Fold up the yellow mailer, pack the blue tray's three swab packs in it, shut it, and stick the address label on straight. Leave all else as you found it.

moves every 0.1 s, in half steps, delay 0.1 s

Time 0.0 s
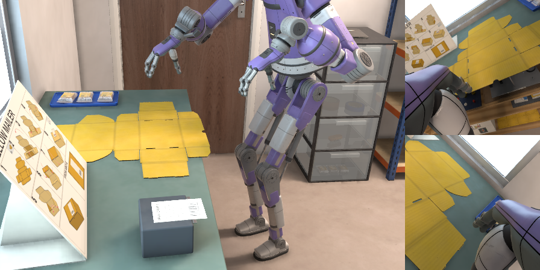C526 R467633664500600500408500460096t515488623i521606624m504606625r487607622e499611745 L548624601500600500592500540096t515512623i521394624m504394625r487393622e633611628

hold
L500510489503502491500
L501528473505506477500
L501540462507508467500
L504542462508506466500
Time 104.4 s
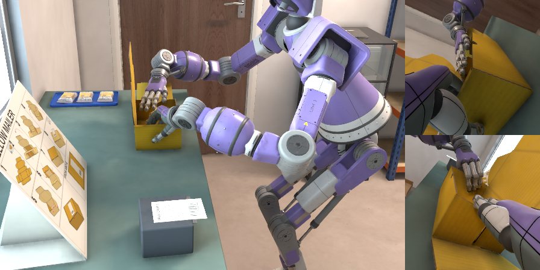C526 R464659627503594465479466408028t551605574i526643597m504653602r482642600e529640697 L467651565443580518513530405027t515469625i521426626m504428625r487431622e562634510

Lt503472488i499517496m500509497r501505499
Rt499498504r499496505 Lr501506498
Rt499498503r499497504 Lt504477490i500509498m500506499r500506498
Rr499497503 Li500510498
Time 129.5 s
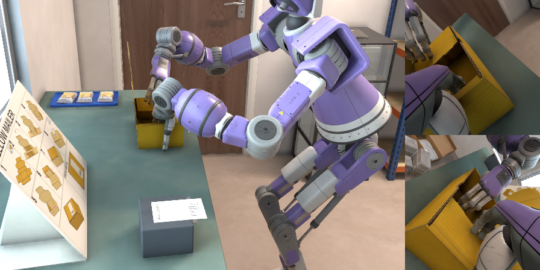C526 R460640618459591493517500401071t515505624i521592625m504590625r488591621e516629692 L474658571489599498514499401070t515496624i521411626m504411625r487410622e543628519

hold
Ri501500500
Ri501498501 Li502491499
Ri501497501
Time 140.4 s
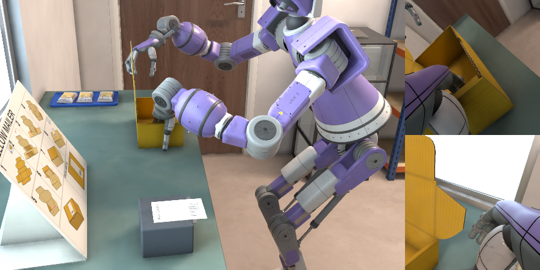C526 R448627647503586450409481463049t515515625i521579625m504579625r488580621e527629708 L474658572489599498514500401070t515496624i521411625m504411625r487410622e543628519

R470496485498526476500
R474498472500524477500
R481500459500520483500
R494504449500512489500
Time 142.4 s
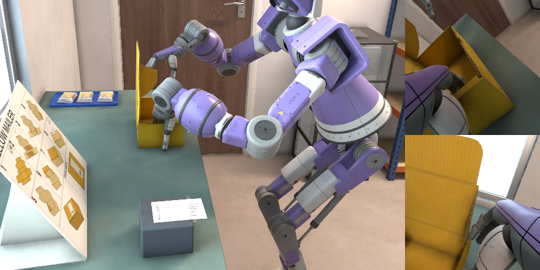C526 R467628629488589457404479484049t515515625i522577625m504579625r488580621e529634705 L474658572489599499514500401070t515496624i521411626m504411625r487410622e543628519

R544500538508500494500i500501500
R531500522507500496500
Ri499501500 Li501506501
R497502500i499501500
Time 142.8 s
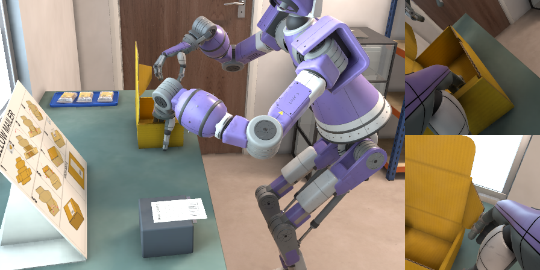C526 R474628635490591460403482484049t515515625i522578625m504579625r488580621e534631712 L474658572489599498514500401070t515496624i521411625m504411625r487410622e543628519

hold
R496500493503500497500t500503500i500496500m500497500r500497500 L503526494t500497500i501508501m500503500r500502500
R491498460511502489500t500508500i500491500m500492500r500492500 L503508494t500495500i500508501m500505500r500508500
R485494424521502481500t500512500i500488500m500488500r500488500 L503482494t500495500i501507500m500505500r500505500
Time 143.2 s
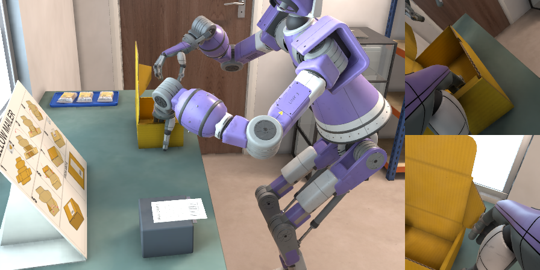C526 R474628634492592462403484484046t515516625i521576626m504578625r488578621e533631712 L474658572490599498514499401068t515494624i520411625m504412625r487412622e543628519

R485490404527500478500t500511500i500494500m500488500r500488500 L506444494t500495500i501506500m500505500r500505500
R488490401527500478500t500504500i500494500m500495500r500495500 L508410497t500495500i500505500m500505500r500504500
R488500404525500480500t500504500m500497500r500497500e423438399 L511400497501496501500t500495500i500503500m500504500
R483516411522500483500t500507498i500494499m500498499e441430426 L510412493507490501500t500496500i500503500m500501500
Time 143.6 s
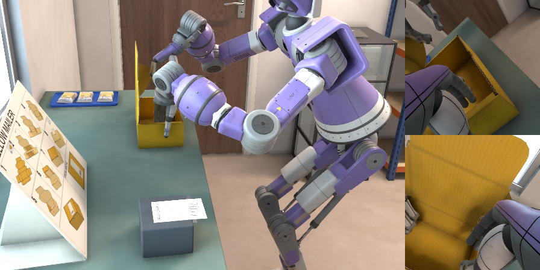C526 R471627615507598479402503483024t515527625i521566626m504566625r488566621e513626689 L475645571490599494514496401054t515488624i521419625m504419625r487419622e540624518

R479542435514500489500t500502500i500499500m500499500e471464455 L507438482514482500500t501486498i500508499m500504499
R481564462 L504470473520476500500t500498500i500502500m500501500
R488574483 L501486470523472500500t500503500i500498500
R497570494499500501500 L501492470524472501500
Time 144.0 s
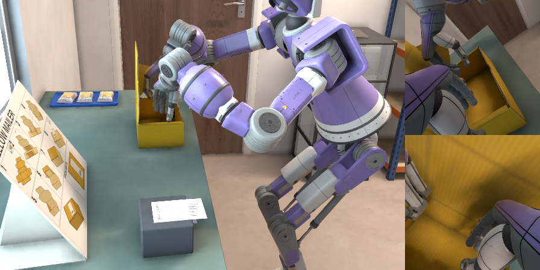C526 R468636603514598488402512484020t515529625i521564626m504565625r488565621e505618678 L477634567490599504528507404043t515481624i521424625m504421625r487420622e542620514

R500566500 L502494469524472501500
R501564501 L502494469523474500500
R500556503 L501494470523474500500
R500548503 L501496470524472501500
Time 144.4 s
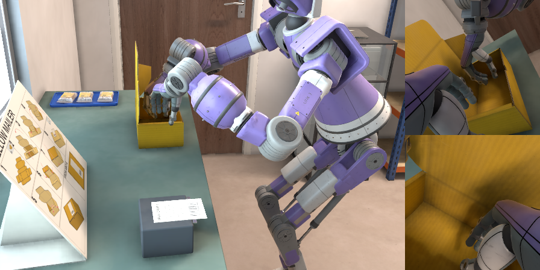C526 R468650603514598488402511483020t515529625i521564626m504565625r488565621e509625679 L477632561487597519547523415049t515485624i521421625m504421625r487420622e552623508

R500538500 L501496470524472501500
R501530499 L502494469524472501500
R500514500 L501494470521474501500
L501496473520476500500
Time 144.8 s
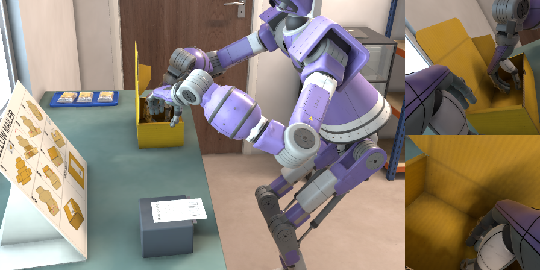C526 R468657603513598488402511483020t515529625i521564626m504565625r488565621e512629680 L477630555481593533563537432049t515485624i521421625m504421625r487420622e562626505

L500498483514484500500
hold
L500500500
hold
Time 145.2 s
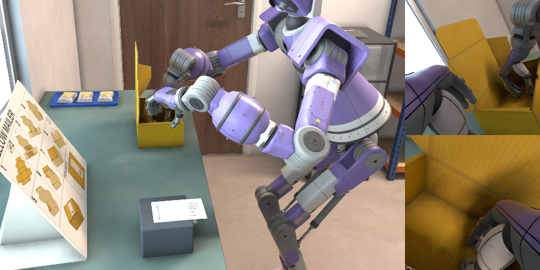C526 R468657603513598488402511484020t515529625i521564626m504565625r488565621e512629680 L477630553478590538569542441049t515485624i521421625m504421625r487420622e568628503

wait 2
R501500499
R503498500
hold
R500500500
hold
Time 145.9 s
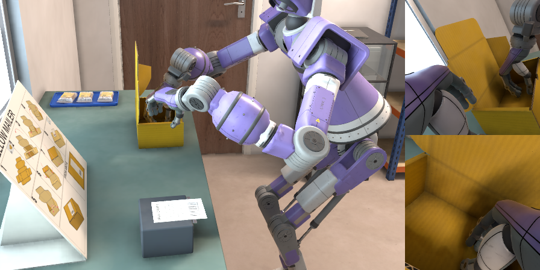C526 R468657603513598488402511484020t515529625i521564626m504565625r488565621e512629681 L477630553478590538569542441049t515485624i521421625m504421625r487420622e568627503

hold
R500502500
R500508500
R500514500
R501518501
R503520500
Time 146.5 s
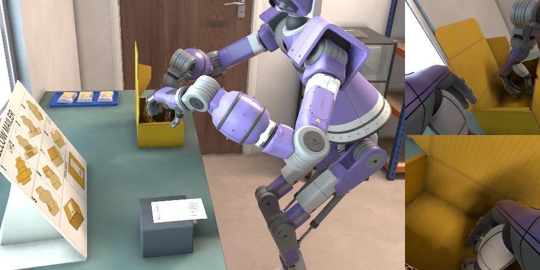C526 R468658603513598488402511484020t515529625i521564626m504563624r488565621e512630680 L477630553478590538569542441049t515485624i521421625m504421625r487420622e568627503

R504524501m500502502
R504524501
Rm500504503
Ri501502500r499502501
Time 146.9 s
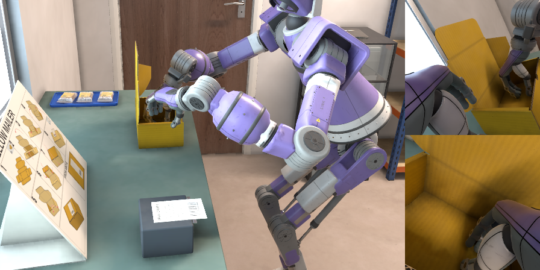C526 R467658603511599488402509484018t515529625i521563625m504562623r488563621e513630681 L477630553478590538569542441049t515485624i521421625m504421625r487420622e568627503

Ri501503500m500505503r499503502
Rm499506504
R504526501i500503501 L498498490503494497500
R504528501m500507505r499504502 L495496473510482493500
R506528503m500508505 L491494463514474489500
Rm500509505r500505502 L488494463514472486500e515486487
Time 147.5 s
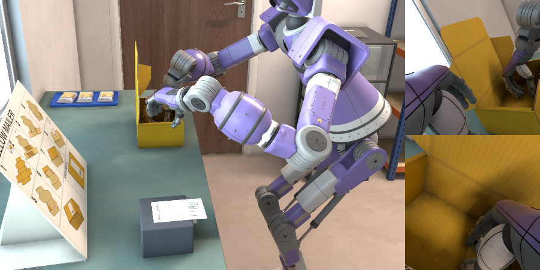C526 R467658602511599488402509483018t515529625i521564625m504561624r487563621e512630680 L477629550478589539573542446049t515485624i521421625m504421625r487420622e569627502

Rm500509505r500505502 L484494470513472484500e508484489
Rm500510505r500506502 L480494478513472484500e496486493
Ri499502501m500511506 L474492486513474481500
Rr499507502 L470494490510474479500
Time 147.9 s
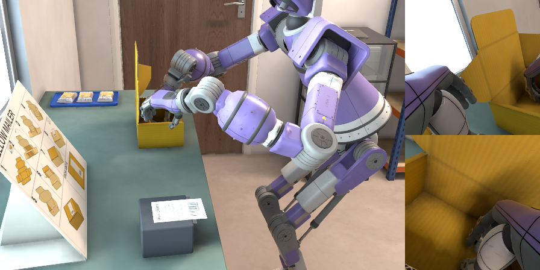C526 R467658603511599488402508483019t515529625i521564625m504561624r488563621e512630680 L474627544479587544587538467049t515485624i521421625m504421625r487420622e571624500

Rm500512506 L469494495510474479500
L469494495508474480500
Ri500502500m499513505 L470494496508476480500
L469494498510476479500
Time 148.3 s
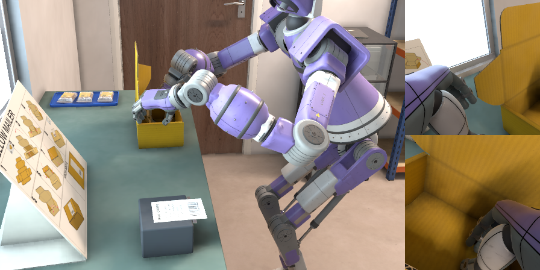C526 R467658603511599488402508484019t515529625i521564626m504562624r487564621e512630680 L469626543484587547596525487049t515485624i521421625m504421625r487420622e565622501

Rm499514506 L467494499510474479500
L467496499508474477500
Rm500515506r500506502 L469498509508476480500
L469500526508480483500
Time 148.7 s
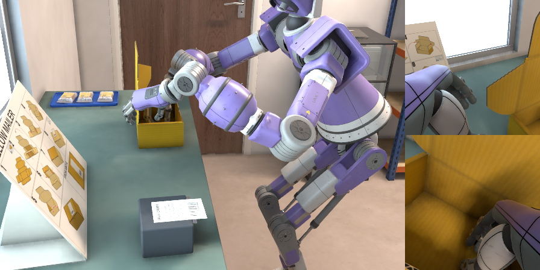C526 R467658602511599488402509484020t515529625i521565625m504562624r487565621e512630680 L463624542489586550599510506049t515485624i521421625m504421625r487420622e557620504

Ri500501500m500516506 L474502541504486487500
L481506551
Ri501500500m499517506 L501508548
L531504534
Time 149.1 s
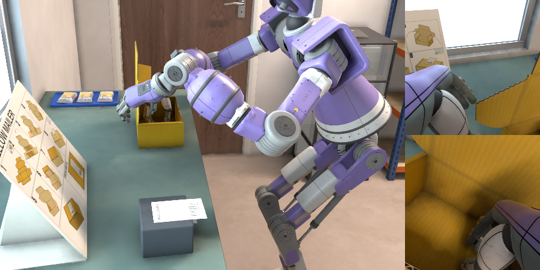C526 R467658603511599488402509484020t515529625i521566625m504562624r488565621e512630680 L458624551491585552599500517049t515485624i521421625m504421625r487420622e549620508

R504530501m499518506r499506502 L551504528497500503500
Ri500499500m499518507 L556504535493500507500
Rm499519507 L547504546490500513500
L539506555486500517500
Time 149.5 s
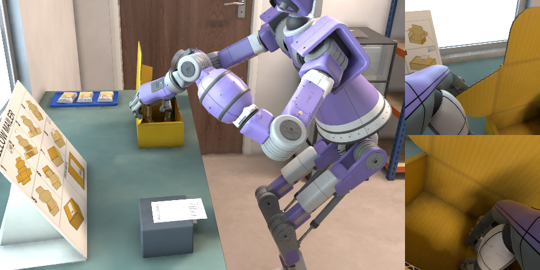C526 R468658602511599488402509484020t515529625i522565625m504563624r487565622e512630680 L467625558488586549598503517050t515485624i521419625m504420625r487420622e554622506

L529508556483500517500
Rm500520507 L515508556482500516500i501506501
L505506544487502513500
Rm500521507r500505502 L499502524494502506500i502508500
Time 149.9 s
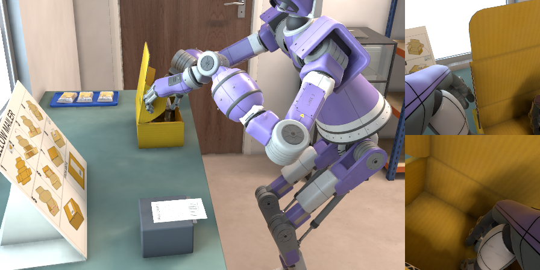C526 R468658602511599488402509484020t515529625i522564625m504563624r487565622e512630680 L473626568476589539597518518052t515485624i519416625m504421625r487420622e555626508

L503504500
L511502483
L519502471i501500500
L525502469i501499500
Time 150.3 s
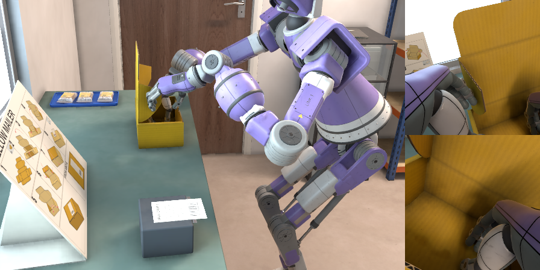C526 R468658603511599488402509484020t515529625i522564625m504563625r488565622e512630680 L475626569474589537596521517048t515486624i521424625m504421625r487420622e556626507

Rm499522507 L535502470499500496500e543476467
L551500474496500493500i500499500
L546500484496500493500i500499500
Rr499504502 L521500493497500494500i499498500
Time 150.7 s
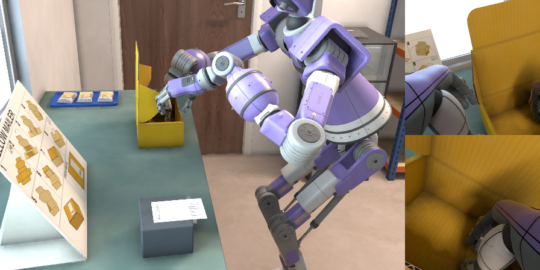C526 R468658603511599488402509484020t515529625i522564625m504563625r488566622e512630680 L484626563476590535597519516049t515486624i522423625m504421625r487420622e566622501

Rm499522506
L494502500
Rm499523506r500504501
hold
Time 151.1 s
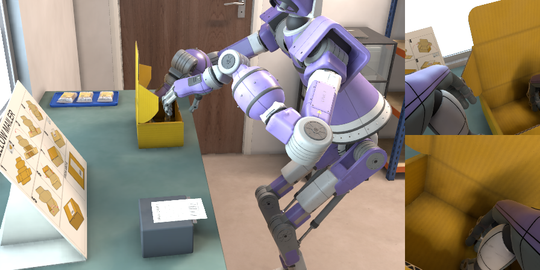C526 R468658603510599488402508484020t515529625i522564625m504563625r487566622e512630680 L487626562478591534597517516050t515486624i521421625m504421625r487420622e567620499

R501530501r500503501
L493504499
hold
Rm500523506
Rr500502501 L496502499
Rm500524506
L491498497t500498500i500502500m500502500r500502500
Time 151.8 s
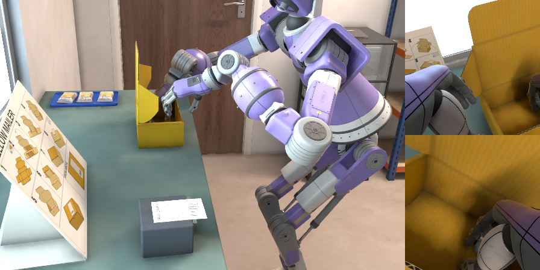C526 R468658603511599488402509484020t515529625i522564625m504563625r487566622e512630680 L487626562478591534597517516050t515486624i521421625m504421625r487420622e567620499

L467474490503500497500t500495500i500505500m500508500r500505500
L438444484507500493500i500505500m500505500r500505500
Rm499524506 L423426481508500489500t500496500i500505500m500505500r500505500
Rr500501501 L421422481508500489500t500496500i500505500m500504500r500506500
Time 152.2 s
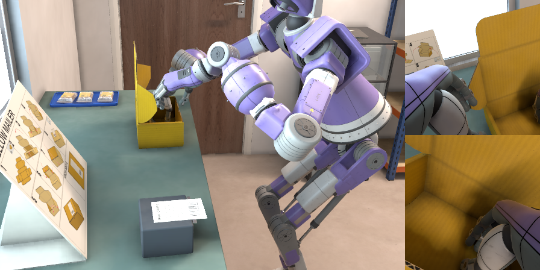C526 R468658603511599488402509484020t515529625i522564625m504563625r488566622e512630680 L478618560481591537598514517040t515481624i521426625m504426625r487425622e561619501

L422424480510502490500i500504500
L422426480510502490500t500497500
Rr500501500 L424432490508500491500t500499500
L428440505507498493500t500491499i500506499m500503499
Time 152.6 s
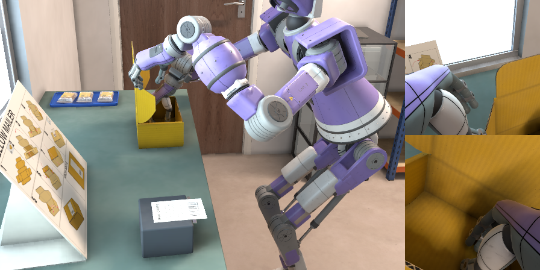C526 R468658603511599488402509484020t515529625i522564625m504563625r487566622e512630680 L463601556489589544599504516032t515478624i521430625m504430625r487430622e543610508

L444462529504498496500t499500500i500501500m500501500
Rr500500501 L462482550503500497500t500493499i500504499m500502499
L475500560t500502501i500497501m500499501
L481506562
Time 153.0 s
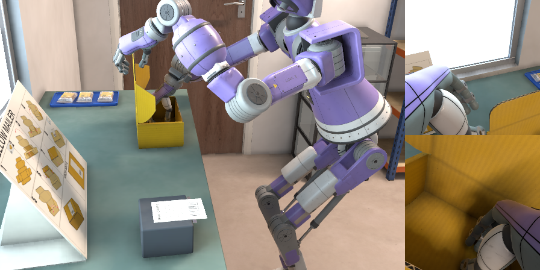C526 R468658603511599488402509484020t515529625i522564625m504563624r487566622e512630680 L453593564493588547599500516025t515473624i521434625m504432625r487430622e531602518

L485510561
Rm499525507 L488510558i500499500
L491508538
hold
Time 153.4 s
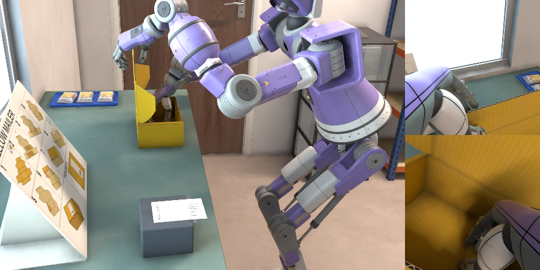C526 R468658603511599488402509484020t515529625i522564625m504563624r487565622e512630680 L451595577493588546599500516029t515475625i521431626m504431626r487430622e526602525

Rr500499500
L496502499t500497500i500503500m500503500r500503500
Rm500525506 Lt500494500i500506500m500506500r500506500
Lt500494500i500506500m500506500
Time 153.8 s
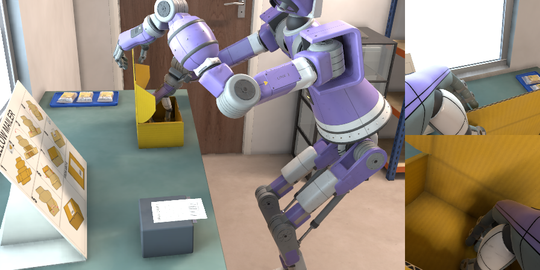C526 R468658602511599488402509484020t515529625i522564625m504563624r487565622e512630680 L451595577492588546599500516026t515474625i521432626m504433626r487432622e525602526

Lt500495500i500506500m500506500r500506500
Rm500526507 Lt500495500i500506500m500506500r500506500
Lt500495500i500506500m500506500r500506500
Lt500495500i500507500m500506500r500506500
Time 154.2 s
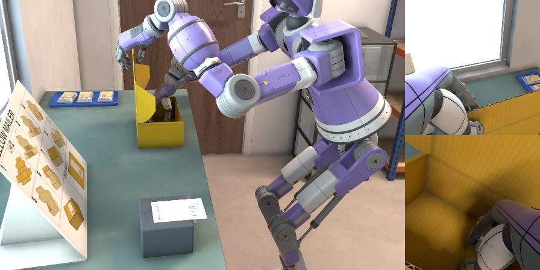C526 R468658603511599488402509484020t515529625i522564625m504563624r488565621e512630680 L451595577492588546599500516011t515467625i521440626m504441626r487440622e525602526

Lt500495499i500507499m500506499r500506500
Lt500494499i500507499m500506499r500506500
Lt500495500r500505500
Lt500492497i500505498m500502499r500506500
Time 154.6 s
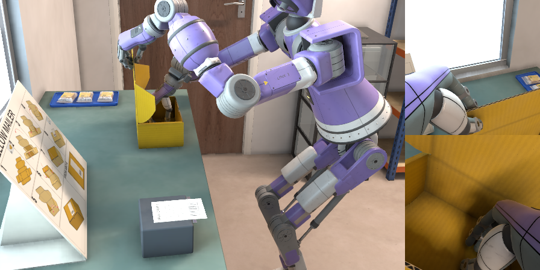C526 R468658603511599488402509484020t515529625i522564625m504563624r488565622e512630680 L451595577492588546599500516000t515463625i521447626m504447626r487447622e525602526

Lt502481492i499510495m500504497
Lt503472486i498515493m501507496r501506497
Rm499526507
Lr502507497
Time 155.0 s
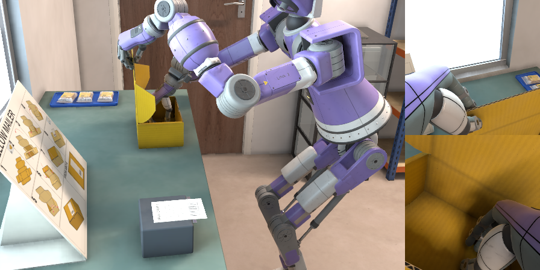C526 R468658603511599488402509484020t515529625i522564625m504563624r488565621e512630680 L451595578492588546599500516000t515461624i517448625m504448625r487449623e525602526

Lt503474488i503515493m500507496r502506497
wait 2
Rm499527507
L496502499500498500500
Rm499527506 L500502497499498507500
L506502500496500516500
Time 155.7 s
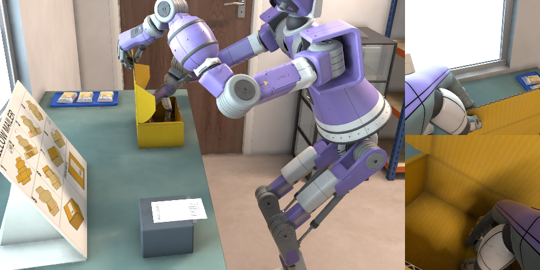C526 R468658603511599488402509484020t515529625i522564625m504563624r487565621e512630680 L451595578491588546599501516000t515461624i518449625m504448624r488449622e525603526

L508504500496500518500
L508504500497498520500
Rr500499501 L507506499497498523500e522522480
L506506500496500524500
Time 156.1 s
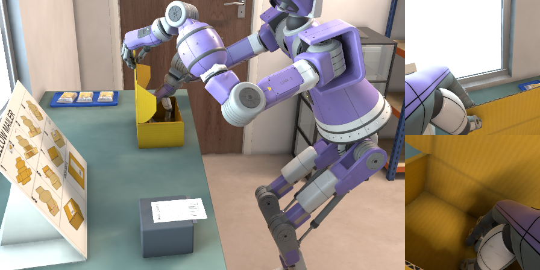C526 R468658603511599488402509484020t515529625i522564625m504564624r487565621e512630680 L453595578478587544597516516000t515460624i518448625m504448624r488450622e528607522

L507508501495500526500
L508510500496500524500
L508512500495500523500t501475488i502517492m500506497r500504498
Rm500525506 L506512500496500521500
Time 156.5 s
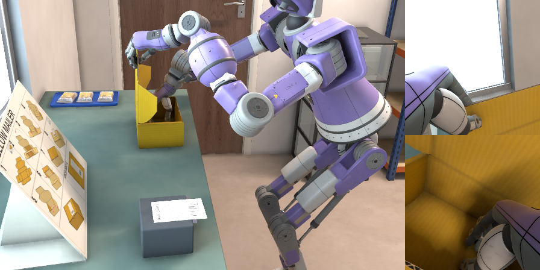C526 R468658602511599488402509483020t515529625i522564625m504565624r487565622e512630680 L455595578462583542593535515000t516459623i518447625m504448624r488450622e534612518

L506514500496500521500
L504518499496500521500t501477489i502519491
Rm500524507 L504522499495498523500
L506528500495498526500
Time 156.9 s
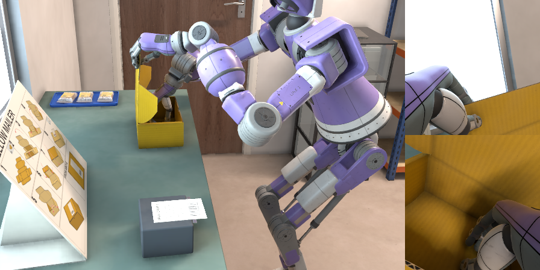C526 R468658603511599488402509483020t515529625i522564625m504565624r488565622e512630680 L456596578448576539585551514000t517459623i520446626m503448625r487450622e539618516

L506532503495500528500t498478490i498518492e541542490
Rm499523506r500500499 L506538503495500528500e544544492
L503544506495500528500t496478490i495515494r501504498
L499548507493500527500t498476489i491516493m501507497
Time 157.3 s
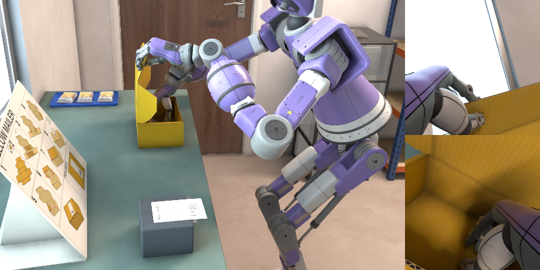C526 R468658603510599488402509484021t515529625i522564625m504565625r488565622e512630680 L459598578432563537571570512000t521458623i529446626m503448625r487450622e547625513

Rm500522506 L496552507495500526500
L494554503495500526500t499480490i497520491r502506497
L492556503495500526500
Rm500521507 L489554503496498527500
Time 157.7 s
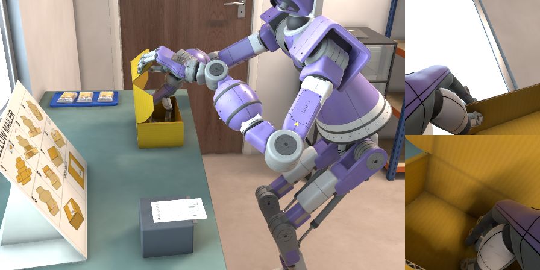C526 R468658603511599488402509484021t515529625i522564625m504565624r488565621e512630680 L460602578419547534553585508000t519456623i521444626m503444626r486445623e556636515

L487550502497500525500
Rm499521507 L487548502497500525500t501476488i499517493r501508496
Rm499520507 L484548502497500523500
L483548500500500517500i498515494
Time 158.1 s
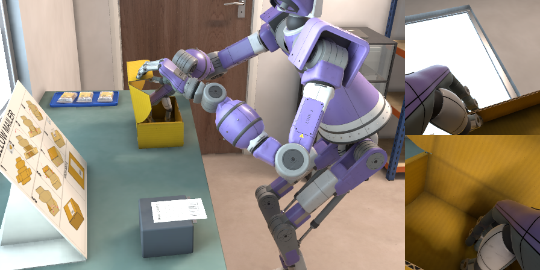C526 R468658603511599488402509484020t515529625i522564625m504565624r488565621e512630680 L459608578410529532532595504000t518459623i522446626m503443627r486443623e565649525

L484540502501500507500
L487528502t501475488i498518492m502513494r502509497
Rm499519507 L492514500506502486500
L497500500507502476500
